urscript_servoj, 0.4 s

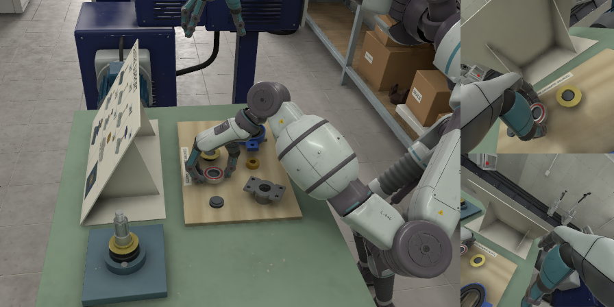R joints 120 41 -69 116 66 -98 69, 693 -85 1198, 0 0 -100, 100 0 0, 119, tips 21 -14 152, 30 130 154, 6 130 155. L joints 67 40 -36 118 32 -93 45, 722 190 933, 1 1 -100, -100 -2 -1, 47, tips 21 -22 153, 30 -90 155, 5 -90 154. Torso joints 435. Base. Camera 842 1037 1658, -15 -78 -61, -99 14 5
servoj([2.0978, 0.7220, -1.2058, 2.0293, 1.1527, -1.7111, 1.1957]) # right
rq_move(0) # right
set_thumb([0.021, -0.014, 0.152]) # right
set_index([0.030, 0.130, 0.154]) # right
set_middle([0.006, 0.130, 0.155]) # right
servoj([1.1692, 0.6985, -0.6296, 2.0562, 0.5593, -1.6314, 0.7804]) # left
rq_move(154) # left
set_thumb([0.021, -0.022, 0.153]) # left
set_index([0.030, -0.090, 0.155]) # left
set_middle([0.005, -0.090, 0.154]) # left
set_torso([0.435])
set_base([0.000, 0.000, 0.0000])

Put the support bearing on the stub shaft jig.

servoj([1.2208, 0.6937, -0.6051, 2.0656, 0.6024, -1.6920, 0.7696]) # left
rq_move(186) # left
set_thumb([0.022, -0.036, 0.151]) # left
set_index([0.029, -0.079, 0.153]) # left
set_middle([0.006, -0.085, 0.153]) # left
set_base([0.000, 0.000, -0.0001])
